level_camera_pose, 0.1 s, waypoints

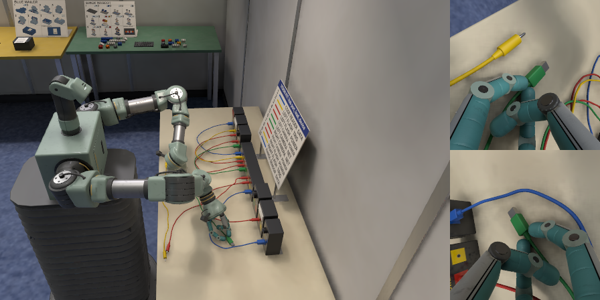R 50 1112 921, 48 73 -48, -51 68 52, 22, tips 0 28 102, 15 5 146, -12 4 146. L -186 1115 1337, -9 73 68, -9 -68 73, 14, tips 0 -28 101, 8 0 144, -8 0 143. Base. Camera 1127, 2 60 80, 100 -4 0
R513778480548573452449568552022t500500500i500500500m500500500 L454779584491573568491432573014t500500500i500500500m500500500 B500500500

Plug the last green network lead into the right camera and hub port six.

R513778480548573452448568552019i495504501m501501499 L454779584492573568491432573011i486502492m514501493
